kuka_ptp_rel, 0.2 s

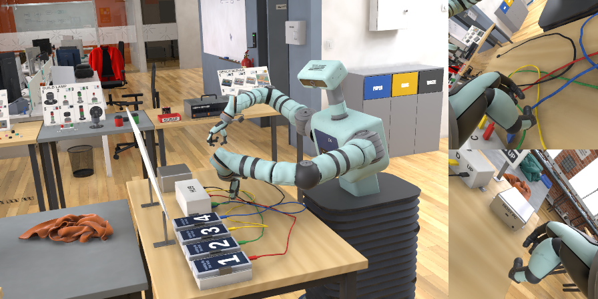R joints 87 104 -62 124 102 -74 71, 498 -332 131, 0 1 -100, 100 0 0, 14, tips 14 21 90, 14 58 91, 6 36 62. L joints 90 43 -60 72 150 -103 -41, 550 71 43, 0 0 -100, 51 86 0, 8, tips 15 -25 91, 15 -54 92, 5 -36 62. Torso joints 160. Base. Camera 1010 1603 696, -26 -92 -28, -96 28 -5

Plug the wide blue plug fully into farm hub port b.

R: GRIP(13.8)
L: PTP_REL {A1 -0.20, A2 -0.47, A3 -0.06, A4 -0.65, A5 0.00, A6 -0.39, A7 -0.65}
L: GRIP(7.0)
L: SET_thumb({thumb_x 0.0, thumb_y -1.2, thumb_z 0.3})
L: SET_index({index_x 0.0, index_y 1.1, index_z 0.4})
